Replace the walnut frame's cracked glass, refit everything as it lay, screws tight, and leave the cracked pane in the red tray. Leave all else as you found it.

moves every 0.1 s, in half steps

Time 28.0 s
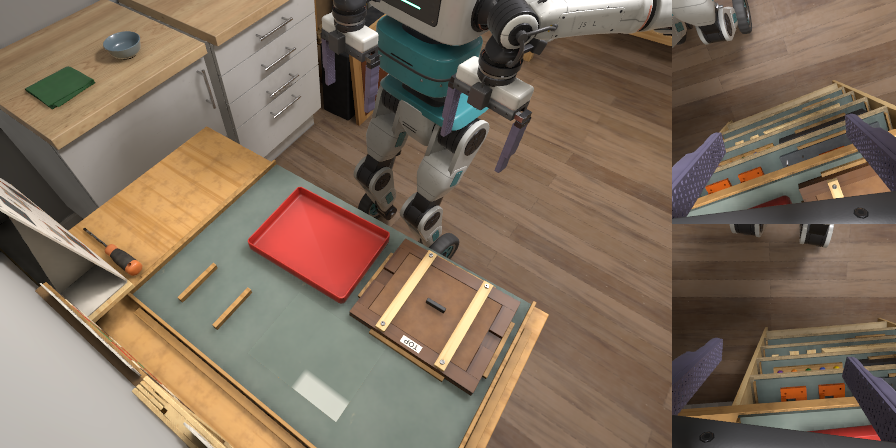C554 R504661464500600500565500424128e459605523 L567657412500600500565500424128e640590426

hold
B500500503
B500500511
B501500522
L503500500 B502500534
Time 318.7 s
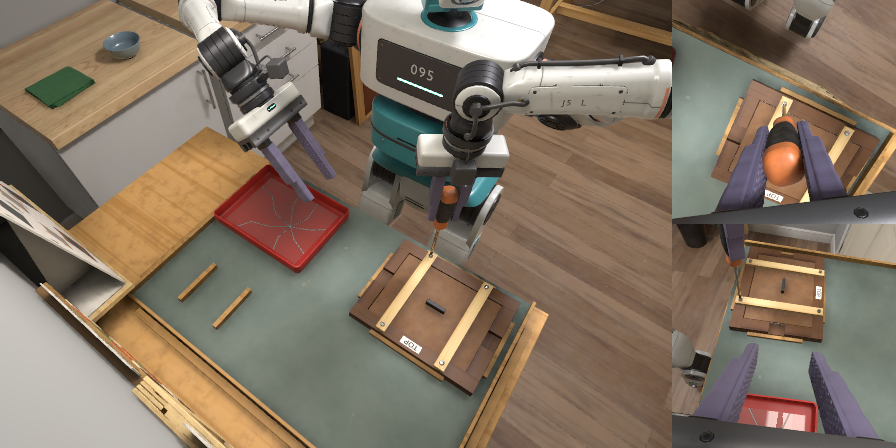C554 R491645377554575461441500419055e428608473 L545656369500600500600500507029e618575353

L500500500500404500500e500492507
L500506500500440500500
L500510500500482500500
L500510500500516500500
L500508500500540500500
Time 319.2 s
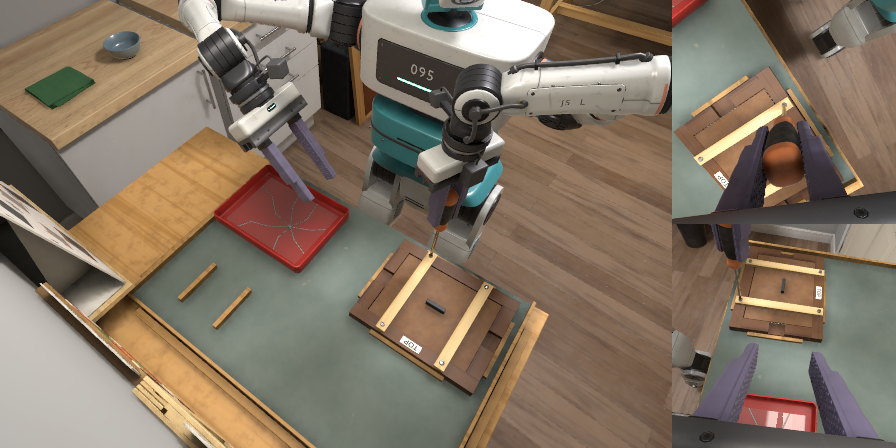C554 R491645377554575461441500419055e428608473 L545657369500600500589500546029e617575353

L500508500500572500500
L500508500500602500500e501528478
L501508498500614500500e501530478
L501508498500618500500e499532477
L501508498500618500500e498530479
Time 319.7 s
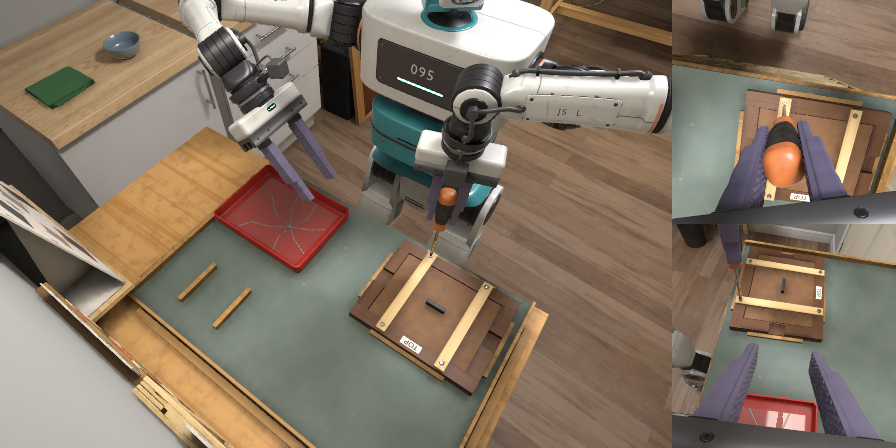C554 R491645377554575461441500419055e428608473 L545657369500600500591500458029e617582348

L500508500500618500500e497528480
L502508501500618500500e496528482
L503508500500618500500e497528483
L503508500500620500500e496528485
L500500500500486500500e500496503
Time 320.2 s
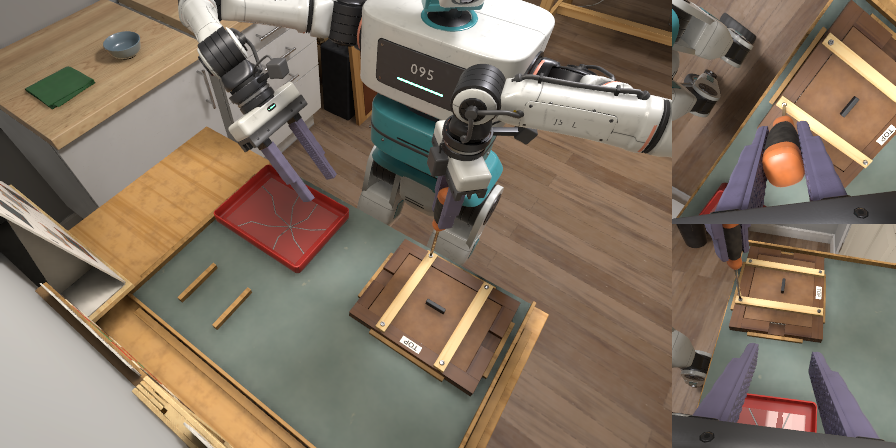C554 R491645377554575461441500419055e428608473 L545657369500600500504500400029e616589343

hold
hold
hold
hold
L501504498
L501506498
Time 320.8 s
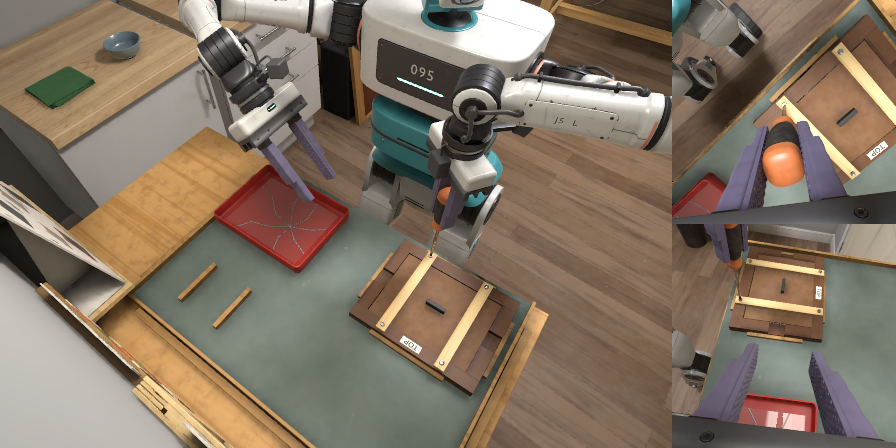C554 R491645377554575461441500419055e428608473 L545657369500600500531500405029e617587345

L501506498500508500500
L500506500500520500500
L500506500498538499500
L500506500500552500500
L501506498500544500500
